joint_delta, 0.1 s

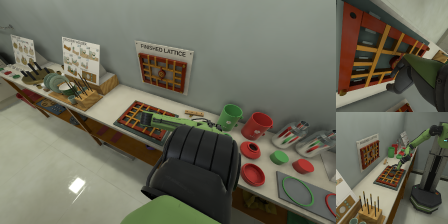R joints -10 44 103 -70 -48, 405 -532 83, 4 -94 -34, 66 28 -69, 11, tips 15 28 124, 15 66 125, 6 43 74, -10 40 66. Torso joints 738. Base. Head -65 48. Camera 83 -72 712, 28 -61 -74, -91 -42 0

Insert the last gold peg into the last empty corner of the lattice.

R554489436410371499t500500500i500500500m500500500 B500500500 E501500
